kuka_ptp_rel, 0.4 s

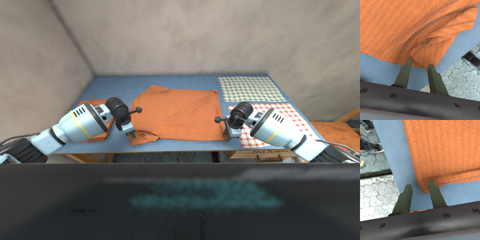R joints 50 43 -60 95 -122 87 -48, 430 -264 844, 0 1 -100, 100 3 0, 34. L joints 56 44 -65 95 61 -87 -14, 440 266 862, 1 0 -100, -86 -51 0, 34. Torso joints 520. Base. Head 0 52. Camera 82 0 1438, 62 0 -78, 0 -100 0

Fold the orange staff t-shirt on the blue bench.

R: PTP_REL {A1 -0.73, A2 -0.09, A3 -1.05, A4 -1.85, A5 -0.56, A6 -2.32, A7 -4.00}
L: PTP_REL {A1 -0.35, A2 -4.34, A3 0.55, A4 -7.75, A5 -1.97, A6 1.23, A7 6.40}
